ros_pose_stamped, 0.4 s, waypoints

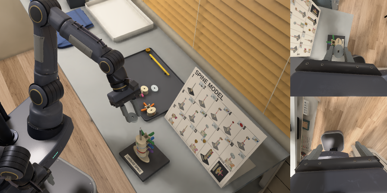R 370 -152 1042, 0 0 -100, 0 -100 0, 110. L 456 260 1058, 46 -16 -87, -33 -94 0, 34. Base. Camera 866 -298 1981, -35 55 -76, 85 53 -1
right_pose: {position: {x: 0.3696, y: -0.1515, z: 1.0424}, orientation: {x: 1.000, y: 0.000, z: -0.001, w: 0.001}}
right_gripper: {position: 0.1100}
left_pose: {position: {x: 0.4558, y: 0.2601, z: 1.0578}, orientation: {x: 0.953, y: -0.163, z: 0.251, w: 0.044}}
left_gripper: {position: 0.0339}
base: {forward: 0.0000, left: 0.0000, turn_left: 0.000}

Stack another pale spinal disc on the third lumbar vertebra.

right_pose: {position: {x: 0.3696, y: -0.1514, z: 1.0424}, orientation: {x: 1.000, y: 0.000, z: 0.000, w: 0.000}}
left_pose: {position: {x: 0.4977, y: 0.2463, z: 1.0540}, orientation: {x: 0.953, y: -0.163, z: 0.253, w: 0.041}}
left_gripper: {position: 0.0289}
